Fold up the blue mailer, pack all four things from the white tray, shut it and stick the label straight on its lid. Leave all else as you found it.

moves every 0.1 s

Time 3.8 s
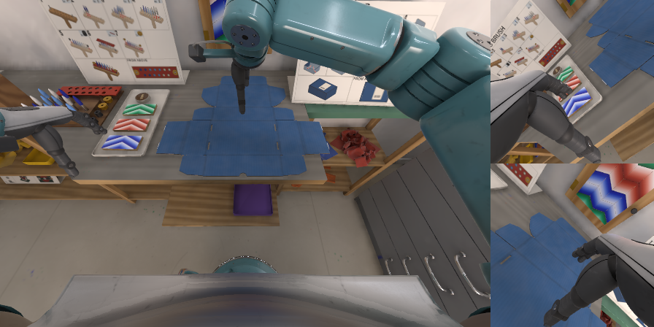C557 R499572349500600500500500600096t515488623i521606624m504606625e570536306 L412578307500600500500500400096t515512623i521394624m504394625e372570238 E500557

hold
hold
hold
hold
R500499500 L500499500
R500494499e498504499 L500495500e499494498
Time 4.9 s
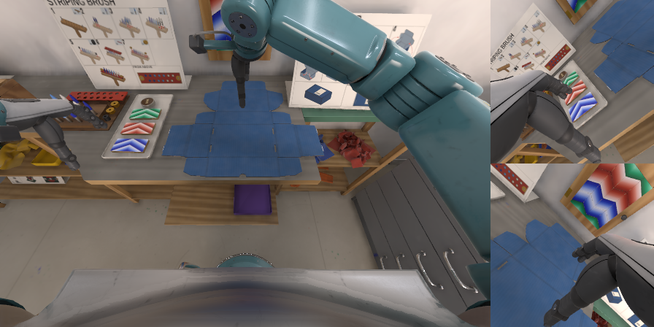C557 R499569353500600501500499600096t515488623i521606624m504606625e566544308 L412576311500600501500501400096t515512623i521394624m504394625e370566240 E500557

R499480500e494489493 L500480500e498474496
R500481500e495488493 L500481500e499475497
R500480500e494488493 L500479501e499474497
R500480500e494487493 L500479501e499473497
R500481500e494487493 L500481500e499474496
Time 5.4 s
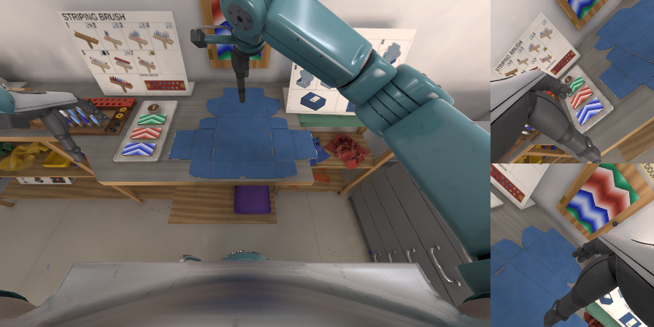C557 R499569357500600501499499600096t515488623i521606624m504606625e563549308 L412576316500600501500501400096t515512623i521394624m504394625e369563243 E500557

R500481501e493489493 L500481500e499473496
R500483501e492491493 L500482501e499473496
R500488500e492494492 L500487501499500500500e500477496
R500496501499500500500e493502494 Le500487497
Re495505498
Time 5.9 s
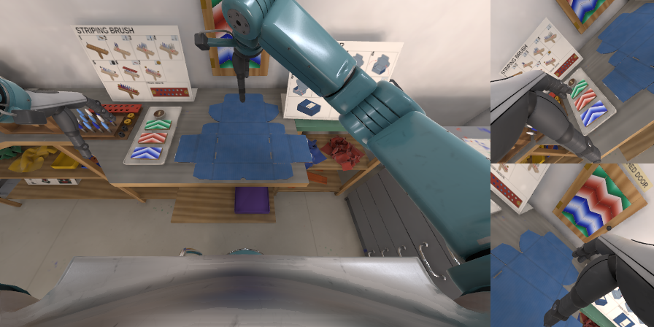C557 R499573361500600500499500600096t515488623i521606624m504606625e559556308 L412579320500600500500500400096t515512623i521394624m504394625e369561245 E500557

hold
hold
hold
R516512507505498500500t500502501i500498501m500498500e525505498 L512511521505502499500t500498501i500502501m500502500e505509512
R532527516510495501500t500507501i500493501m500492500e545516494 L524524543510505499500t500493501i500507501m500508500e514526526
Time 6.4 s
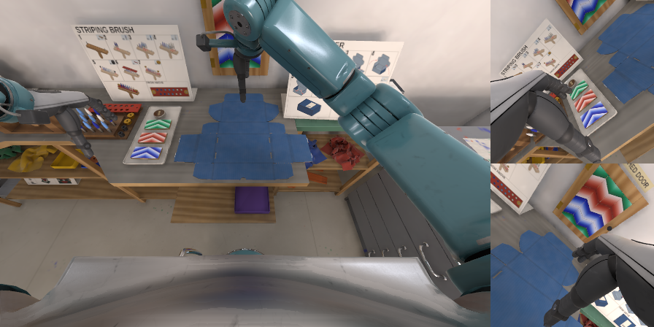C557 R499572362500600501499499600096t515488623i521606624m504606625e562556308 L412579321500600501500501400096t515512623i521394624m504394625e370562247 E500557

R540535521511494502500t500511501i500489501m500488500e549529487 L531529552512506499500t500489501i500511501m500512500
R538534520512494502500t500512501i500487500m500488500e542531483 L532528552512506498500t500488500i500513500m500512500
R536532518512494502500t500512500i500489500m500488500 L530528551512506498500t500488500i500511500m500512500
R537533518512494502500i500494500m500493500 L530529551513505499500t500495500i500501500m500502500
R539534520512495502500t500508500i500496500m500497500 L531530551513505499500t500490501i500505501m500504500
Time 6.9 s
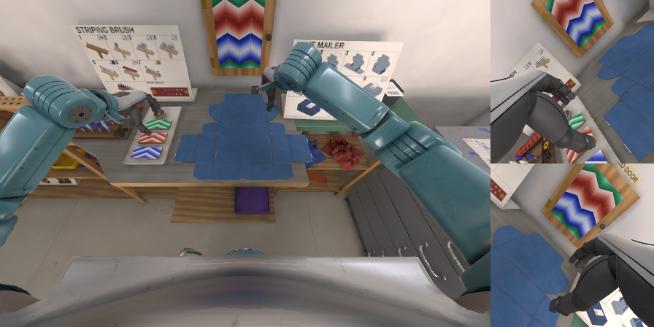C557 R521592374495597524488476596069t515505624i521588625m504589625e586571299 L430596351504597523489523403070t515496624i521411626m504410625e384581262 E500557

R539534520512495501500t500502500m500498500 L531529551513506498500t500497500i500502500
R537533519512494501500t500504500i500498500 L529529551513506498500t500496500m500505500
R537533519512494502500t501515499i500491500m500494499 L529530551513505499500i500502500m500505500
R538533520511494502500t499500500i500499500m500499500 L530530551513505499500t500497500i500501500m500501500
R535531519511495502500t500508500i500493500m500495500 L528527548512505499500t500486499i500509500m500504500
